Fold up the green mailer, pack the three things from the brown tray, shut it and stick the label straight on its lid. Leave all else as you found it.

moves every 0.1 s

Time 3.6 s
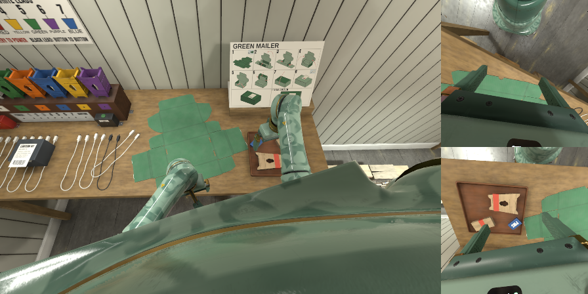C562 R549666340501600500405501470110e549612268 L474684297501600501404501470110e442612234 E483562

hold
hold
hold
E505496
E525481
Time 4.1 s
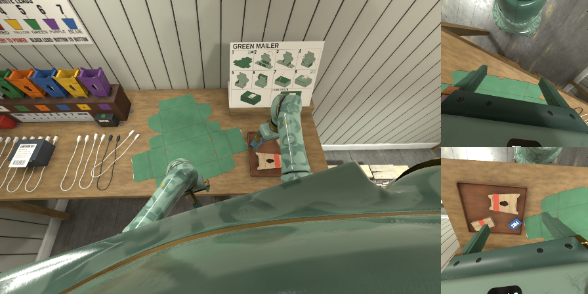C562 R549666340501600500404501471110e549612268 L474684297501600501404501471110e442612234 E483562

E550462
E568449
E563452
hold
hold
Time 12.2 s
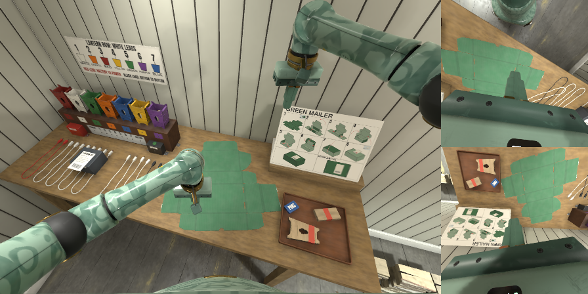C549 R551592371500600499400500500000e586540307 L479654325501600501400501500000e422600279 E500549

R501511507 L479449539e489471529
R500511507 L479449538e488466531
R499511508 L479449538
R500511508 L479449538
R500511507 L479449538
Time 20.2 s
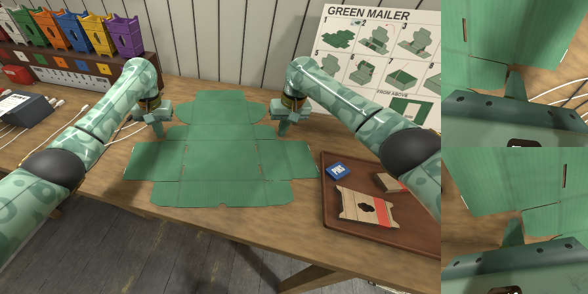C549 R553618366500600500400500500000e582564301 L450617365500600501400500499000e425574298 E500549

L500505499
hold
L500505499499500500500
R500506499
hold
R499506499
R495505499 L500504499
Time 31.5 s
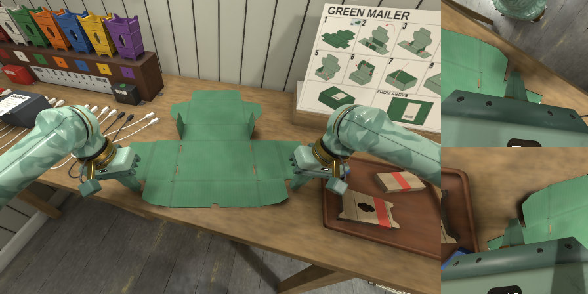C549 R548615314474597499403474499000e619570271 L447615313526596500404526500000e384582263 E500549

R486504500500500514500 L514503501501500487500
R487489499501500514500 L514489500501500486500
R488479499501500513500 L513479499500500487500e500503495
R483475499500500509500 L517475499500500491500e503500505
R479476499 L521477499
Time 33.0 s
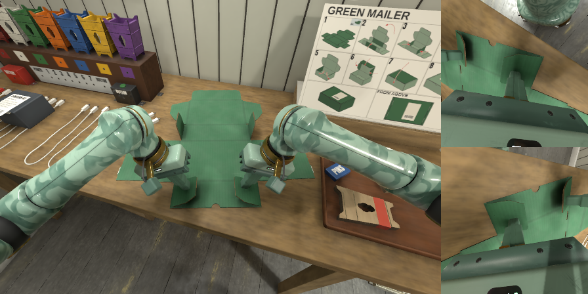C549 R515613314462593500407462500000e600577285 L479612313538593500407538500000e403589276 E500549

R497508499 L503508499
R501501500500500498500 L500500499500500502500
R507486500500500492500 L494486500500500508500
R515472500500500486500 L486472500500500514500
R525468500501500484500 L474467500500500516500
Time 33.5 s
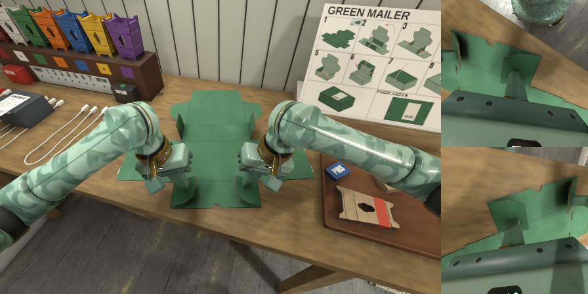C549 R518610314472596500404472500000e599571289 L477609313528596500404528500000e402583282 E500549

R533471500500500484500 L466470500500500516500e484456518
R538474499500500483500 L461473500500500517500e483456513
R537476500500499482540 L463476500500501517540e486456511
R524484503500495488540 L476483500500504512540e492470507
R507490507500489495540 L490490499501509506540
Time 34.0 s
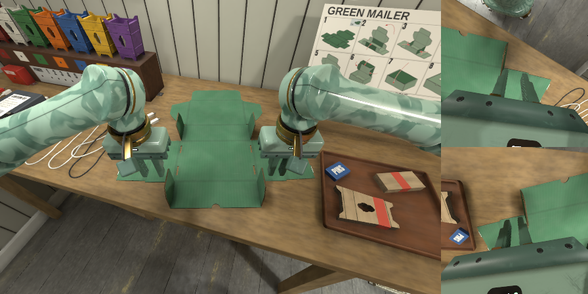C549 R534598315499600501400499497031e603553293 L461597313501600501400501502040e395562288 E500549

R496493513499479498540 L498493499501517502540
R492491519500470499540e484505509 L499492499502524502540
R489490523500463500500e481509509 L499491499503530502530e499495502
R486490525501460501500e478510510 L500490498504533502500e497492501
R477493525502461503500e473514510 L500490498504534502500e497493500
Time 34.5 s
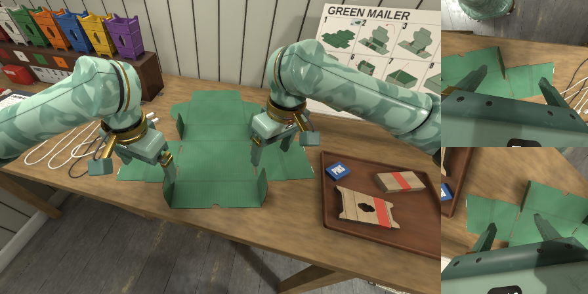C549 R530593325499600500417499445080e594555298 L460592312499600506411496546110e394559289 E500549

R468497523503462506500e467521508 L500491498504535502500e497494500
R457502521505464509500e460529505 L502493499504534503500e499497500
R450505520506465512500e454534502 L505496499504534503500e502499502
R446510518505468513500e450537497 L509500499504534504500e506503504
R447516517505471513500 L512504499504533505500e510507505
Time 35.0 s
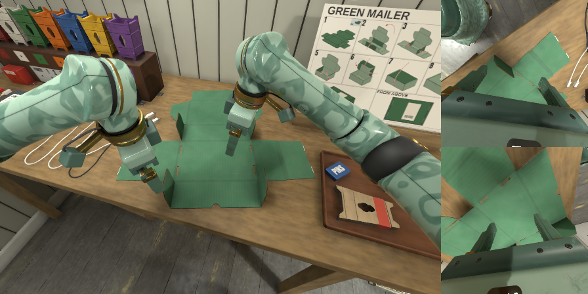C549 R507595336482598500469495405080e572570300 L462590312500599515456487589110e395558290 E500549

R453521514506476512500 L513506499504531505500e511507505
R460523509506482511500 L512506499504527504500e509507503
R472520506505488508500 L510504499503520503500e507507502
R482514504504493505500 L506502499502513502500e506507501
R492507502503497503500 L503501499501506501500
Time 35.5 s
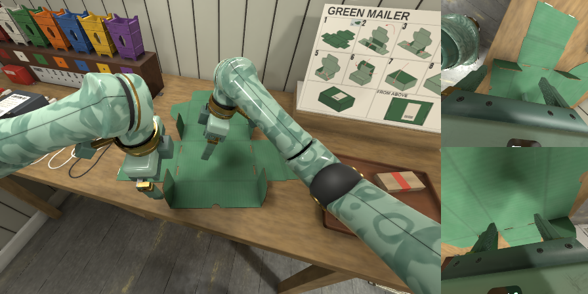C549 R489605341467594499500499400080e554581295 L468592312500598521499479598110e399562292 E500549

hold
R500499500 L500499499500500500500
hold
R499502499 L500502500
R494512500 L502513499
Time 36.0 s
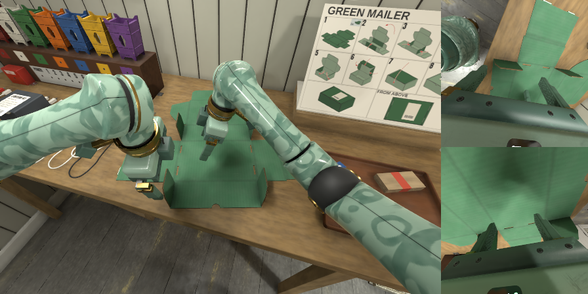C549 R488606342466594500501500400080e553582294 L468593312500598521500479598110e400563291 E500549

R490523500 L504524498500501500500
R489525500 L502528499
R492521500 L501526500e504527488
R496515499 L500519503e504522490
R499511499 L500511505e504514494
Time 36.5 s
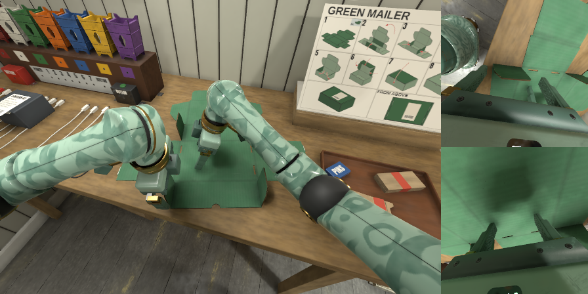C549 R484617342466594500501500400080e550586291 L469605312501598520501480598110e401575287 E500549

L500504508
R500506500 L500499510
L500491511
L500484512
L500481516
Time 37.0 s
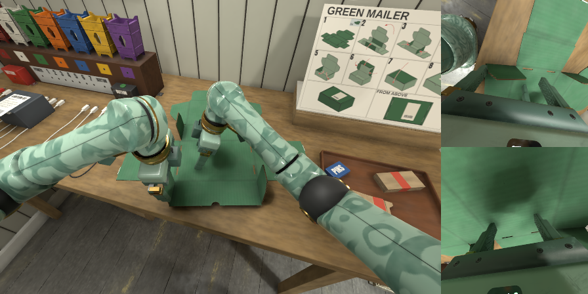C549 R484617342466594500501500400080e549586291 L469603317501598520501480598110e402574289 E500549

L500481519
L500483523
L501485526e506485510
L501489529
L501492530
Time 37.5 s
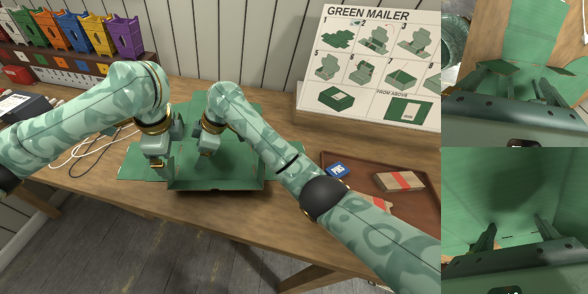C549 R484617342466594500501500400080e549586291 L469595328500598519501481598110e405566294 E500549

L501497531
L501501531
L501505529
R501505499 L500508523
R503499500 L500507514
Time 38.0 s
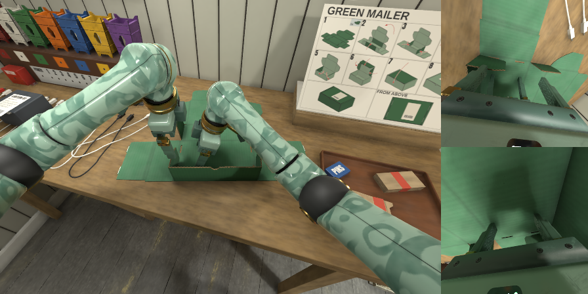C549 R484617342466594500501500400080e549586291 L470595342501598519501481598110e412567296 E500549

R506489499
R510471498
R513456496500500500460
R515453490500499500460
R514457482500499500469
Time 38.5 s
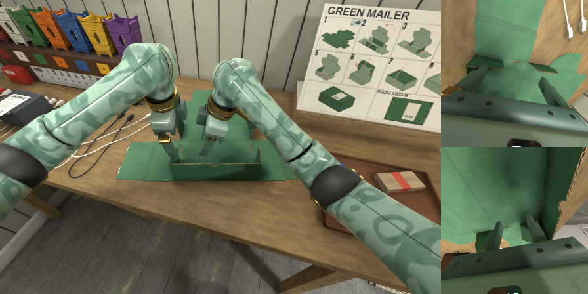C549 R489602340466594500501501400040e556581295 L470596343501598520501480598110e412568296 E500549

R510469470
R505484461
R498502461e512509494
R493517469e501518488
R489528482e492523484
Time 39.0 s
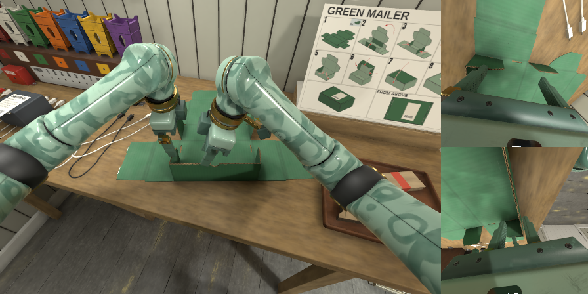C549 R490597323465594501501501400034e564583294 L470596343501598520501480598110e412568296 E500549

R488533492e487524483
R490528498499500500500e488519486
R493518499e491512490
R497508500
hold
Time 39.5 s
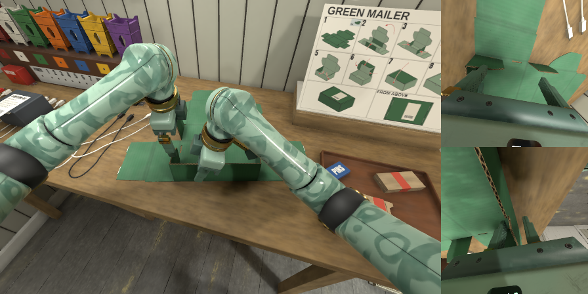C549 R486609321466594499501500400034e559591288 L470596343501598520501480598110e412568296 E500549

hold
R500500500500500500466
hold
hold
hold
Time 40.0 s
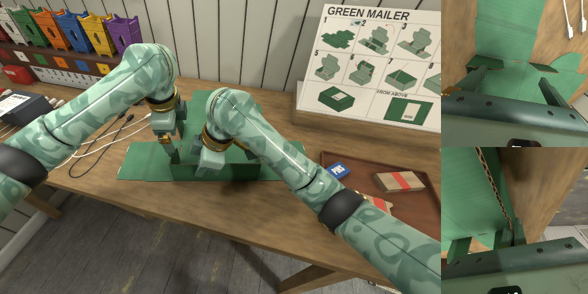C549 R486609321466594500501500400003e559591288 L470596343501598520501480598110e412568296 E500549

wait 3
R500504500
R500508500
hold
R500509500
hold
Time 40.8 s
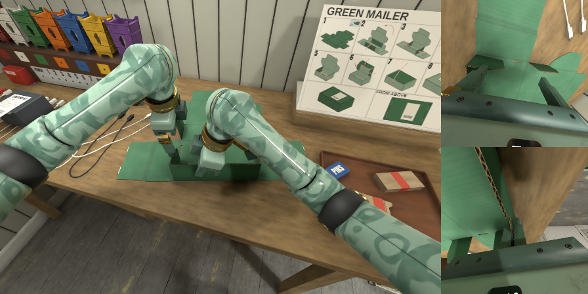C549 R486609321466594500501500400002e559591288 L470596344501598520501480598110e412568297 E500549

L500503501
L500502501
L500497504500500500500
L499491508499500500500e505494505
L498486521495499500500e514487510
L497486534491499500500e525481515
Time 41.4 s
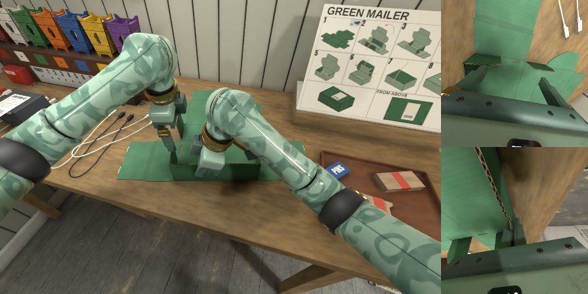C549 R486609321466594500501501400002e559591288 L469592348500599516501484599110e415565299 E500549

L497494543488499500500e537481516
L497506544488499500500
L499523533492500500500
L500535520496500500500
L499535510
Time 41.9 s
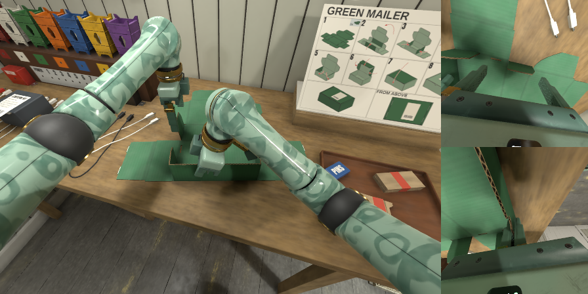C549 R486609321466594500501500400002e559591288 L469599365500600497500503600110e435560304 E500549

L499526504
L500520498
L500516493
L500509491500500500500
L500501490499500500500
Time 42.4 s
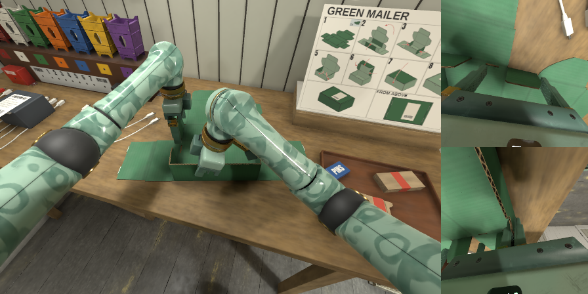C549 R486609321466594500501500400002e559591288 L469608364500600498500502600110e434566302 E500549

L500492490496500500500
L500485488494501500500
L500480485492500500500
L501481482491500500500
L501483481491500499500e488481504
